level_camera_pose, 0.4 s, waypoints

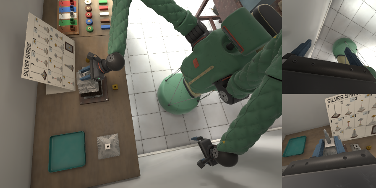R -256 639 299, -87 47 -15, -17 0 99, 35. L 393 750 -81, 0 100 0, -38 0 93, 110. Base. Camera 880, 8 95 30, 100 -9 0
R436660325413547485483500599035 L598687230500600500462500593110 B500500500

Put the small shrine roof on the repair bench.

R436658325413547485483500599000
